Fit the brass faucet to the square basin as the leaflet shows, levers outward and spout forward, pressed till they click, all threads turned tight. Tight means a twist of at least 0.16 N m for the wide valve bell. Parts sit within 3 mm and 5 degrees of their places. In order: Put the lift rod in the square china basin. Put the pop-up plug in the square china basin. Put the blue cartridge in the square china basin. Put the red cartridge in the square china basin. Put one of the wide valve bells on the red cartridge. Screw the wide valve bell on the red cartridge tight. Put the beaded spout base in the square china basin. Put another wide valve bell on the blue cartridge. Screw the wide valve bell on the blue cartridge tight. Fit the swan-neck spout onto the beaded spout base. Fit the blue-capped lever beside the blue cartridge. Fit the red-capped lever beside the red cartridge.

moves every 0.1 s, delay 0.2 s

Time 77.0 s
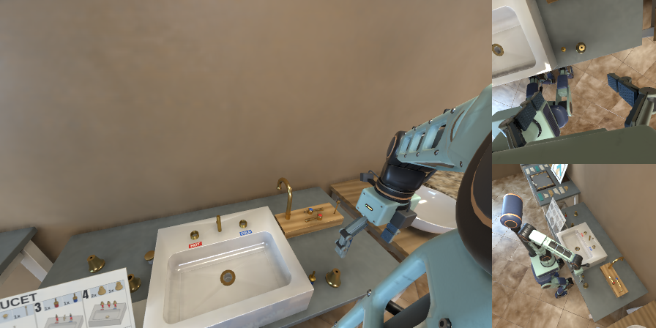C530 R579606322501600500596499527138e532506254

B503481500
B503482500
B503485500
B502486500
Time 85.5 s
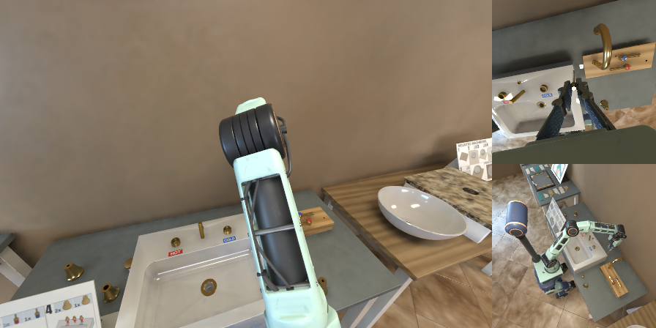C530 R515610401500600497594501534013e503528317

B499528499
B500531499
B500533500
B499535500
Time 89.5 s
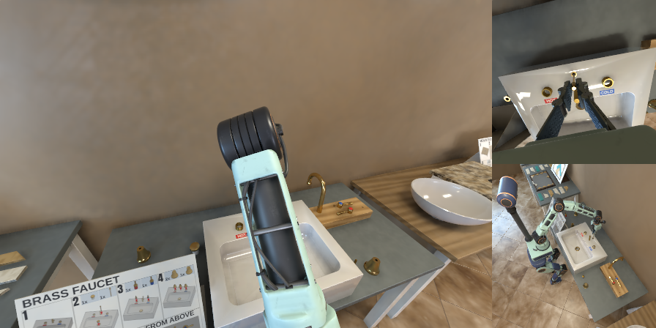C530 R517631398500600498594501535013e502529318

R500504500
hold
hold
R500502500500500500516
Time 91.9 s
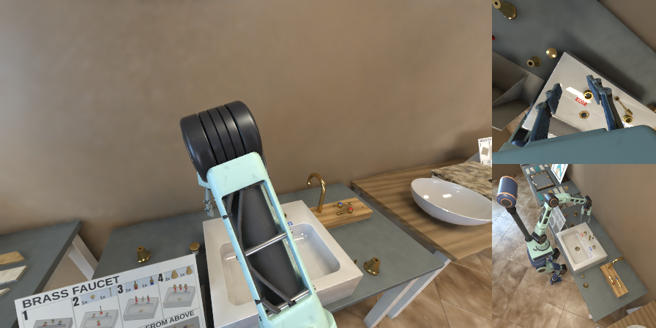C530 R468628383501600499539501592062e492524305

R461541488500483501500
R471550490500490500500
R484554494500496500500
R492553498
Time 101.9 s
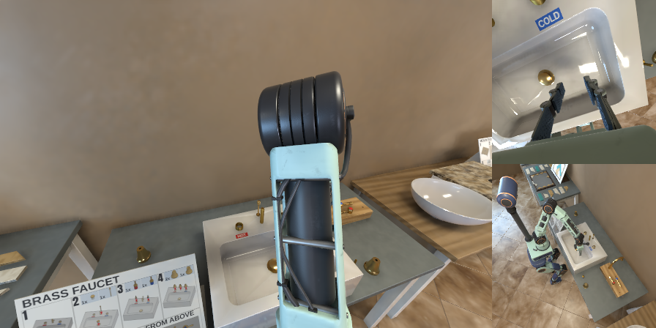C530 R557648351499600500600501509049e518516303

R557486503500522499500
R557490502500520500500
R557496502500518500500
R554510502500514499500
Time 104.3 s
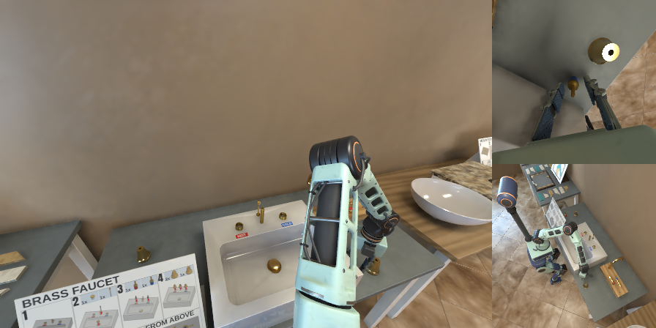C530 R611679351500600500588500453049e550547333

hold
hold
R500500500500500500460
R500500500500500500460
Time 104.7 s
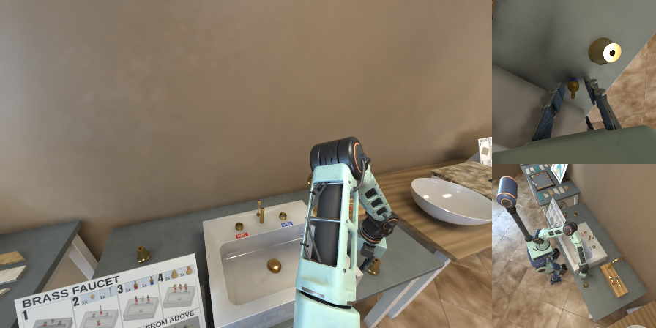C530 R611679351500600500588500453049e550548333

R500500500500500500460
R500500500500500500460
hold
hold
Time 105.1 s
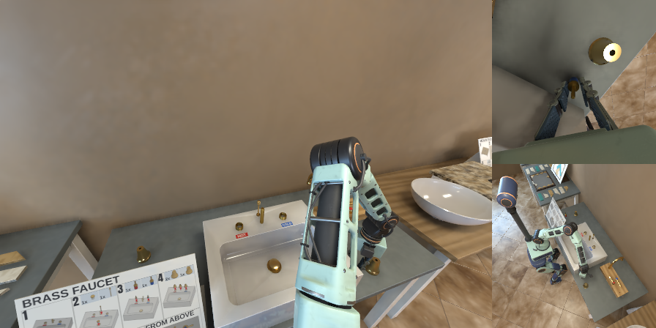C530 R611679351500600500588500453024e550548333

hold
hold
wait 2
R500490500
R500479500500499500500
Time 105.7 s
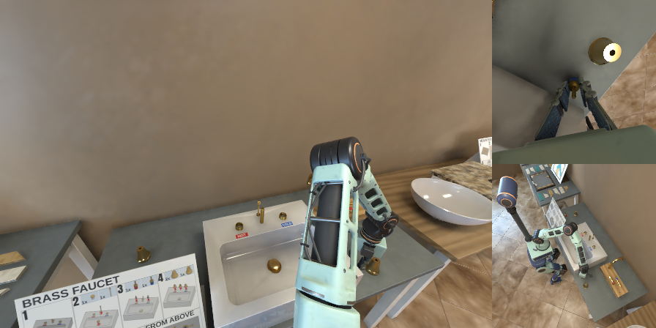C530 R611679351500600500588500453023e550548333

R500463500500497500500
R499452501499496500500
R494444503499494500500
R488445507500492500500
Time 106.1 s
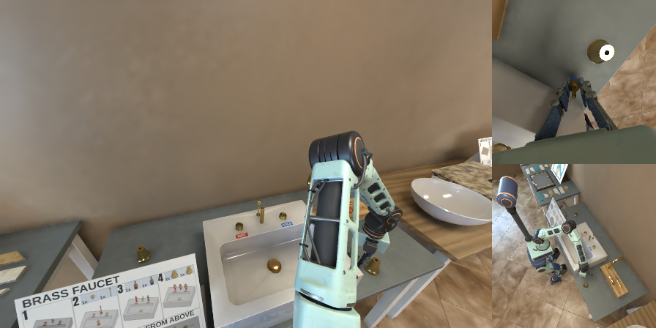C530 R611671351500600501589500455023e547542330

R479448513500491500500e474476482
R469456519499491501500
R461468525499491501500
R456478530499490500500
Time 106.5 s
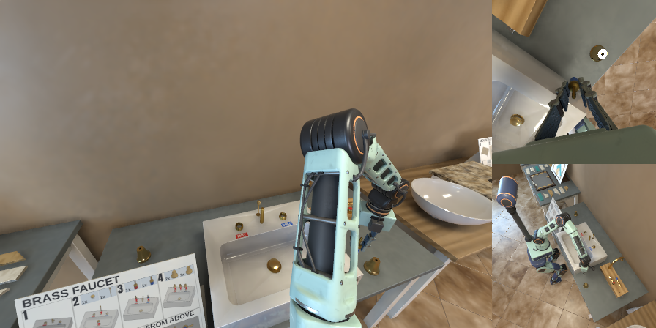C530 R604644356501600501594499466023e535528320

R452487532500490500500
R450492532500490501500
R449494532500490501500
R450495533500490500500e477503502
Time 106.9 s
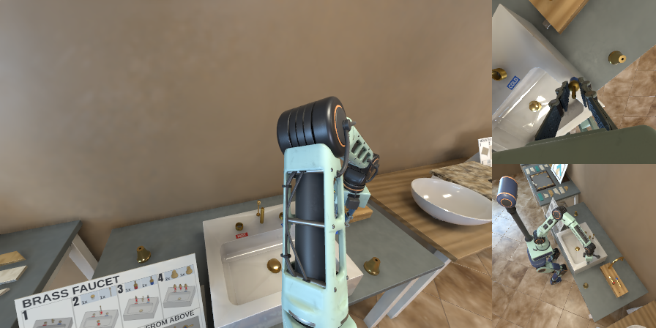C530 R587636367501600500598499478023e526525317

R450495532500491500500e477505504
R450496532500492501500e480506505
R452498531501493501500e483508506
R456500528501495501500
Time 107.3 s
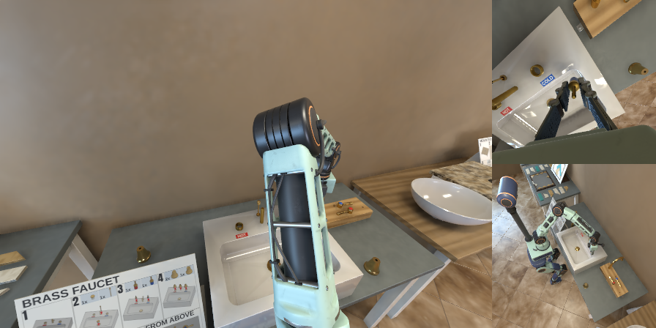C530 R565633382501600500600499493023e516526318

R468504521500497500500
R480507513
R491505506501499501500
hold
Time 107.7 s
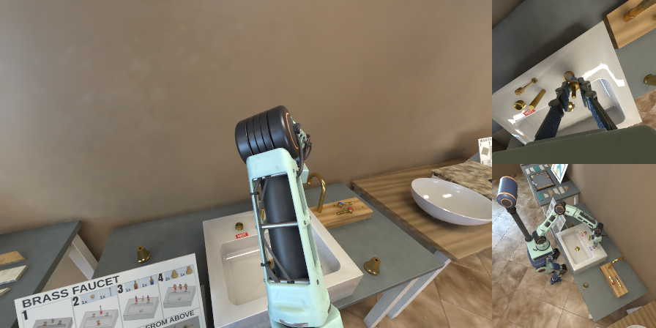C530 R547633394501600499600499501023e509530321

hold
hold
R500507497
R500513494
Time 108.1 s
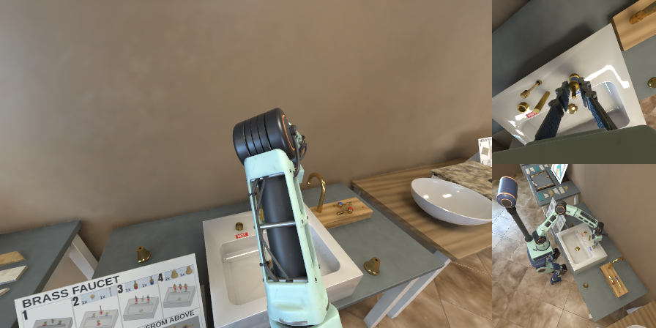C530 R544635396500600500600500502023e509531322

R500515495500500501500
R500512497
R501511499
R500510499
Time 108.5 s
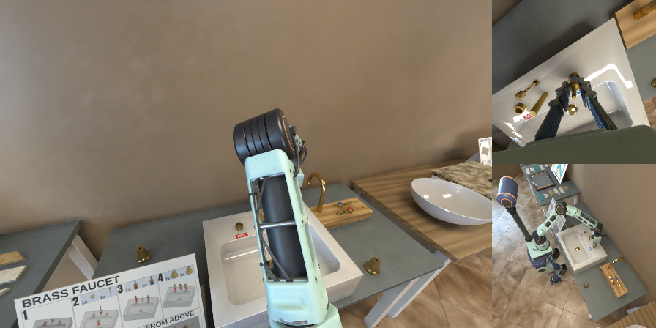C530 R544640394499600500600501502023e509532323

R500509500
R500508500
R500505500
hold
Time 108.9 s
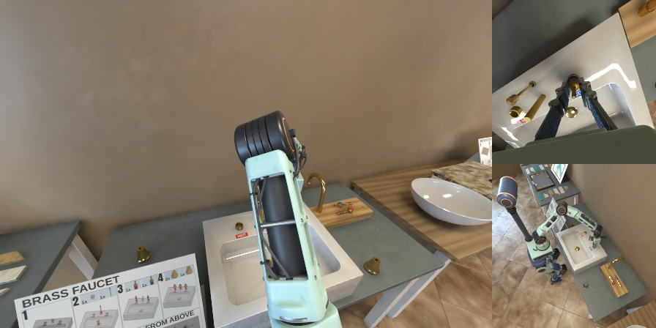C530 R544644393499600500600501502023e509533324

hold
R500500500
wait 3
R500500500500500500520
hold
hold
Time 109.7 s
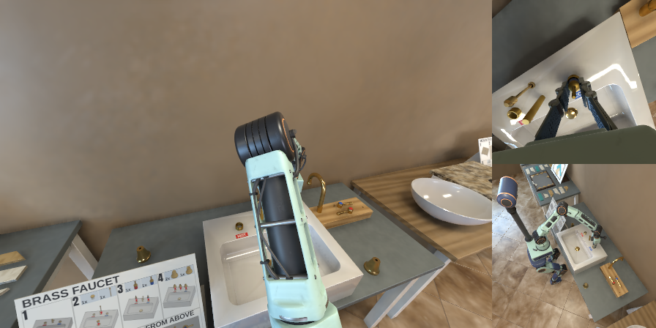C530 R544644394499600500600501502023e509533324

hold
hold
hold
hold
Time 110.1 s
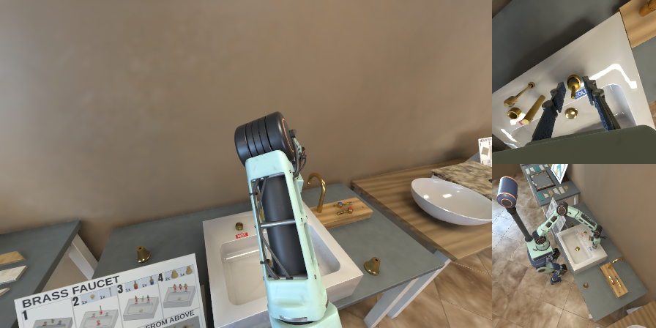C530 R544644393499600500600501502043e509533324

hold
R500492500
R500482500
R500474500
R500470500499500500505
R499465500499499500500
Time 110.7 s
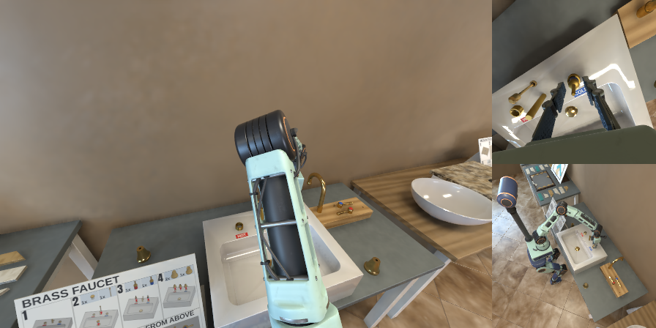C530 R544640394499600500600501502043e509531323

R496462498500497500500
R484458494500493500500
R471461488500490500500
R457479484500488500500e486485473
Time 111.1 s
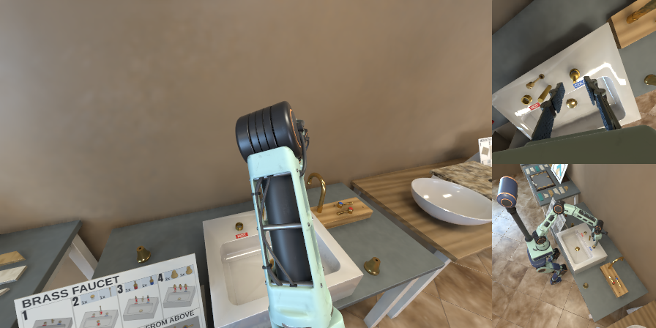C530 R543626393499600500600501504048e510526317

R448499480499487500500
R444512478499485499500
R446516478500484500500
R447517479500484500500
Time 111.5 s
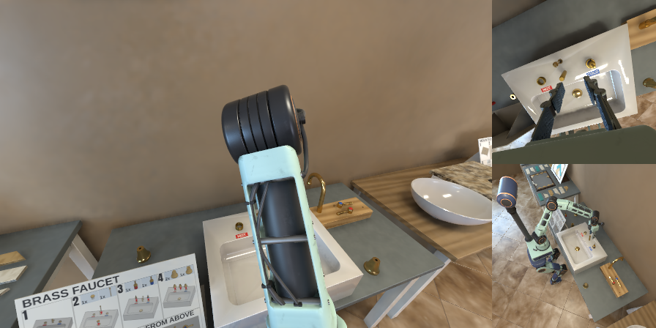C530 R526616387499600500598501521048e505519305

R445518478499483500500
R444518478499481500500
R447517479500481501500
R447517478500481501500
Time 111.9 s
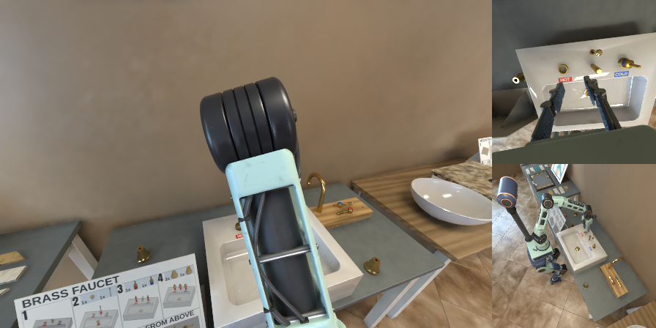C530 R498624376500600500587500548048e499517296

R447517478500481500500e483504493
R446517479500480500500e480506495
R447517479499481501500e481506497
R446517478500480501500
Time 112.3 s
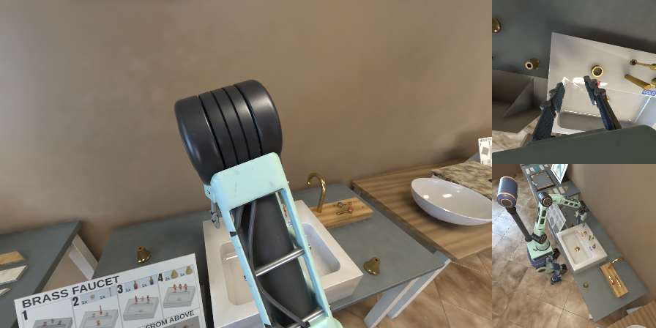C530 R477631368500600500572500569048e494517294

R446517479500481501500
R446517479500481501500
R447517479500481500500
R447517479500482501500
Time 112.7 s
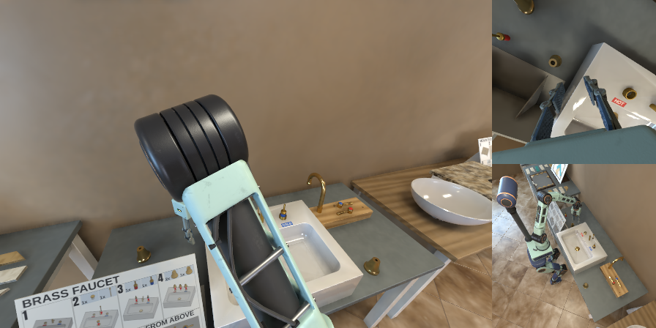C530 R453639359500600500548500588048e485521293

R446517478500483501500
R445518478500484501500e472520497
R447517479500485501500
R446518479500486501500
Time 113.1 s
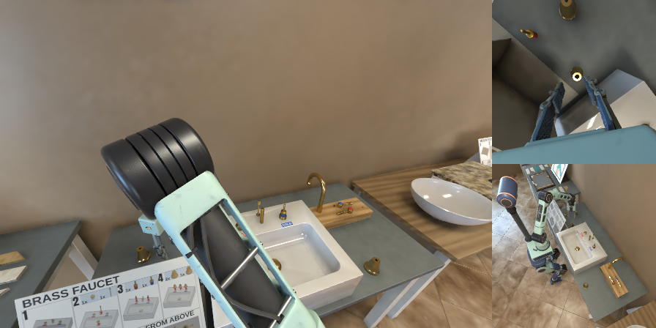C530 R429647350501600499521500598048e474528293

R447518480500487501500
R449519479500489501500
R453520481500491501500
R466519487500494501500
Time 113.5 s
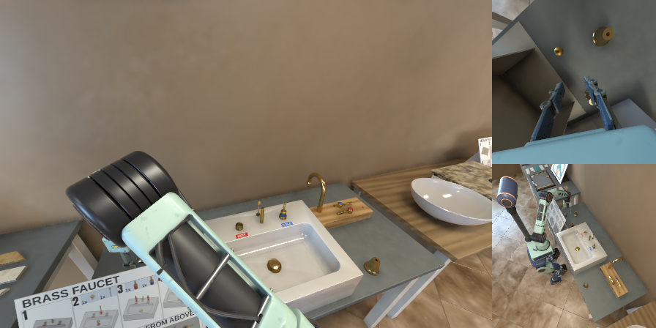C530 R405654341501600499500501600048e462539292

R480516493500497501500
R492508497
R497502499
hold
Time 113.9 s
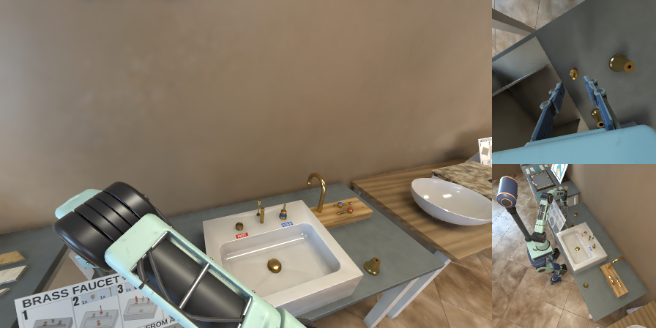C530 R390663335501600499490501599048e453550292

hold
R500510502501500501500
R499520504
R499528503
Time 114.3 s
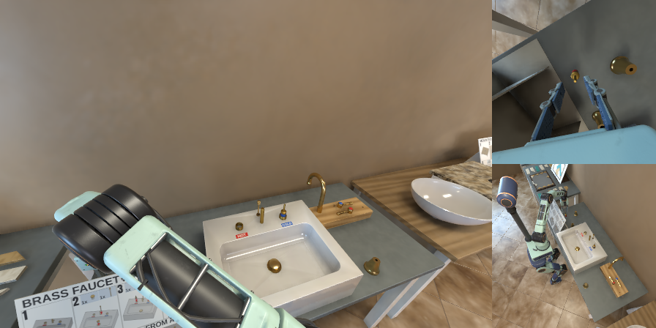C530 R389665335500600500490500599048e452551292

R499530501e492517502
R500527500e492515500
R499518500
R500510500
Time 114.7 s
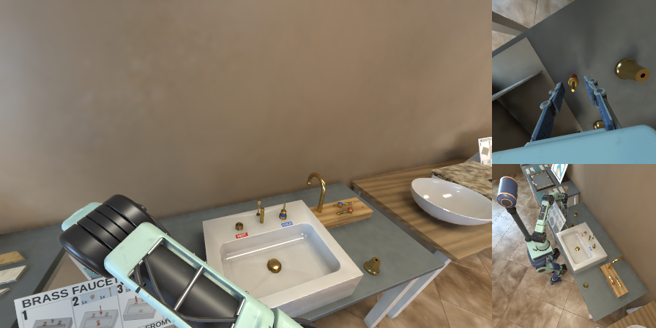C530 R389676336500600500490500599048e450557294

hold
R500500501
hold
R500500500500500500460
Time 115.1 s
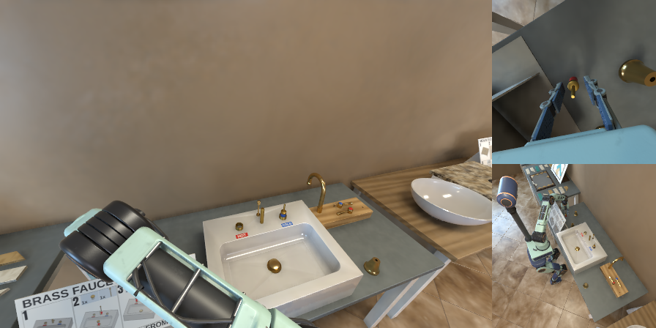C530 R389680336500600500490500599048e448560294

R500500500500500500460
R500500500500500500460
hold
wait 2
R500500500500500500460
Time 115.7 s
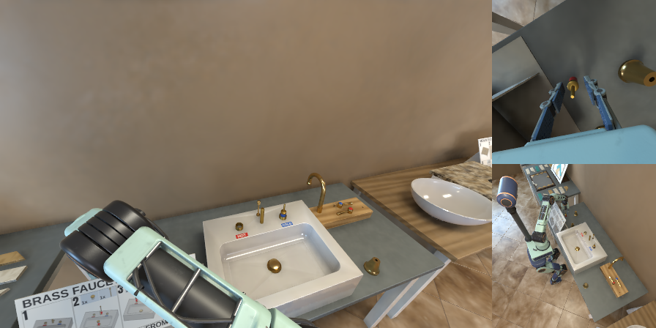C530 R389680336500600500490500599048e448560294

R500500500500500500467
hold
hold
hold
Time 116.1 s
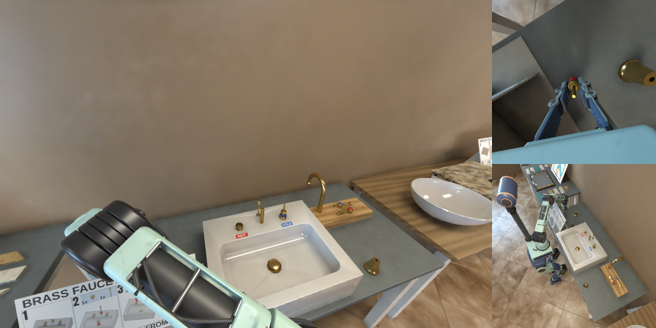C530 R389680336500600500490500599023e448560294

hold
R500489500500501500500
R503476501500502500500
R512462505500505500500
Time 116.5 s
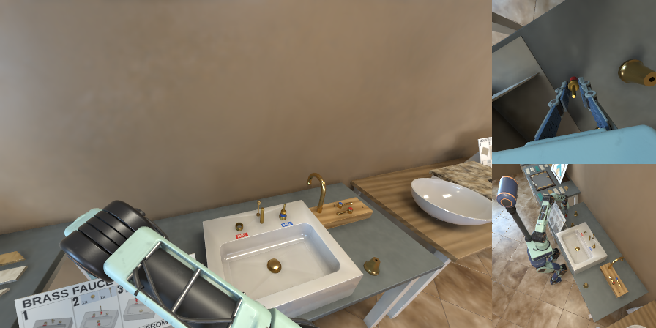C530 R389680336500600500490500599023e449560294

R523456510500509500500
R537459516500512500500
R548470521499514499500
R554477524499515499500
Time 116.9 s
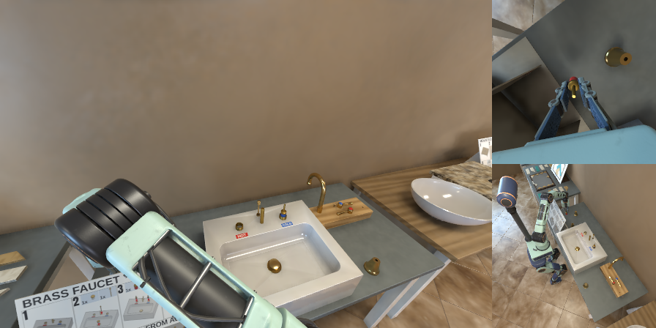C530 R399661340499600501503499600023e458544292

R555479525499517499500e526475502
R556480525500518499500e525478500
R555481524500518499500e525480502
R554480524499519499500e524482503
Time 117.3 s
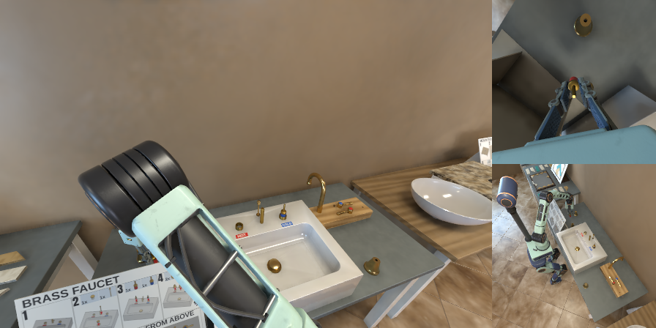C530 R423651351499600501528500596023e470531293

R555480525499519499500e523484503
R555481525500519499500e523487503
R556480525500519499500e522488503
R555480524499517500500e521490504
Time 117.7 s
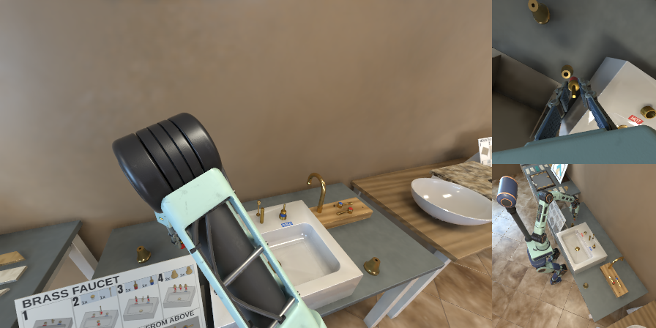C530 R444643359499600500551500586023e478526294

R554480524500516500500
R555481525500515499500
R555483525500514499500
R553490525500511500500
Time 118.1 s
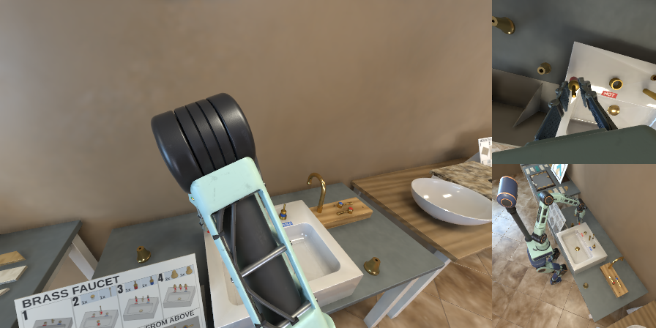C530 R469634370499600500572501569023e489520296

R550497523500508500500
R534508516500505499500
R518516508
R505512502
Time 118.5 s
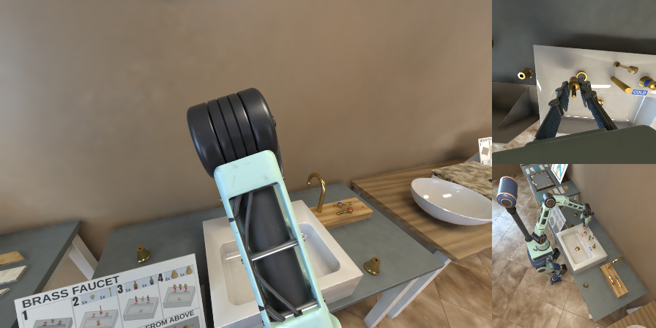C530 R492631380498600500582501557023e496520301

R501504500
R500500500
hold
R500501500
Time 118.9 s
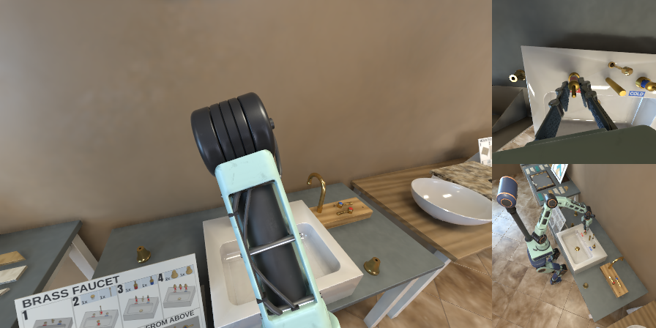C530 R495635381499600500582500557023e496522304

R501506498
R501511496
R501512497
R501511498e494504502
R501510500e494504502
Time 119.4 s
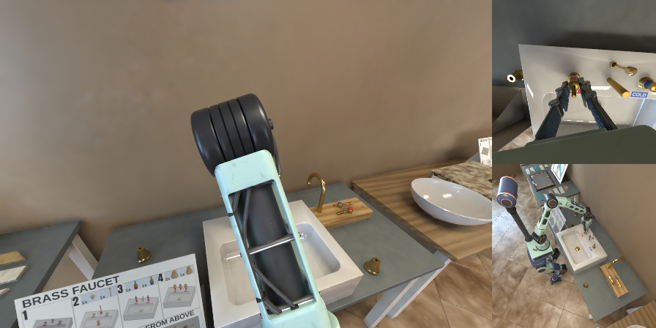C530 R495638380499600500582500557023e496522305

R500509500e497503503
R500509500500500499500e498503503
R500508500
R500504500
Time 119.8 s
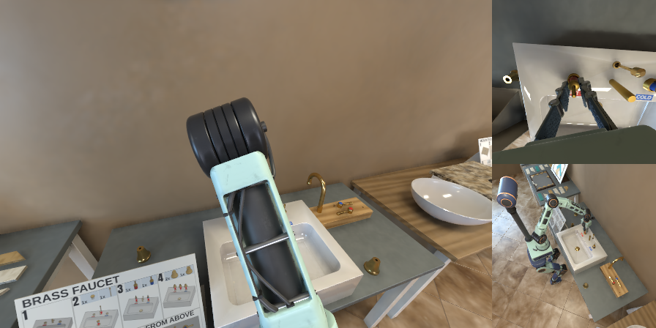C530 R495643380500600500582500557023e494524306

hold
hold
R500500500500500500520
hold
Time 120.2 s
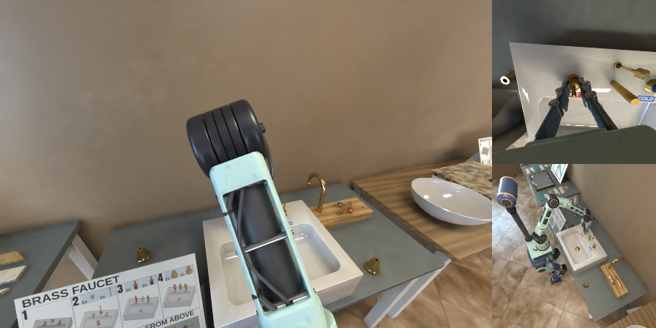C530 R495644380500600500582500557023e494524307

hold
hold
hold
hold
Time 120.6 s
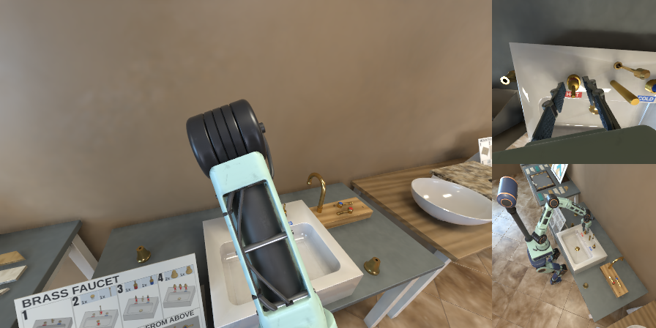C530 R495644380500600500582500557043e494524307

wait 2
R500490500
R500480500
R500472500
R499468500500499500513
R497464500500498500500
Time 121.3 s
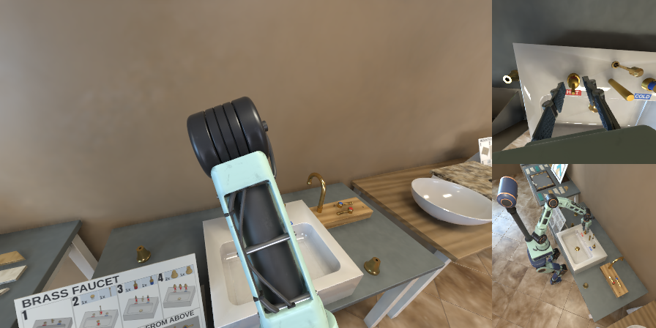C530 R495640380500600500582500557043e495523305

R491467498500496500500
R471481497500493500500
R451498495499489500500
R441512495499486500500e476510503
